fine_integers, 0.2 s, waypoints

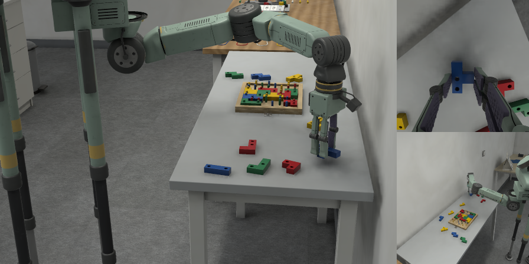R 658 -455 45, 1 -1 -100, -85 -53 0, 42. Base. Camera 44 -1704 662, 21 90 -39, 97 -23 -2
65760,-45530,4521,27497,-15142,113,4195,0,0,0

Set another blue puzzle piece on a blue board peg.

65761,-45539,4723,27501,-15148,88,3604,-13,14,0
